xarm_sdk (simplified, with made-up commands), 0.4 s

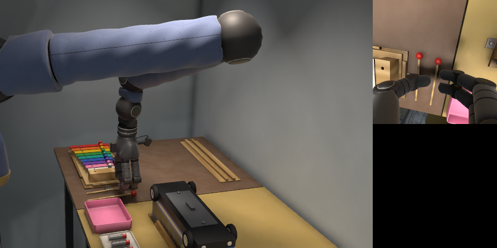R 527 -210 46, 3 8 -100, -39 -92 -9, 16, tips 0 -20 159, 15 18 160, -15 18 160. Base. Camera -457 -1258 719, 74 60 -31, 65 -76 6
arm.set_servo_cartesian([527.5, -209.8, 45.9, -174.9, 0.2, -22.8])
arm.set_gripper_position(88)
arm.move_thumb(0.0, -19.9, 158.6)
arm.move_index(15.2, 18.2, 159.8)
arm.move_middle(-15.2, 18.3, 159.7)
base.move(0.0, 0.0, 0.0)

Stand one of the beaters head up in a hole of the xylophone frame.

arm.set_servo_cartesian([526.7, -209.8, 38.1, -175.1, 0.2, -22.9])
arm.move_thumb(0.0, -20.2, 158.7)
arm.move_index(15.2, 18.1, 159.9)
arm.move_middle(-15.2, 18.0, 159.7)
base.move(0.0, -0.1, -0.1)
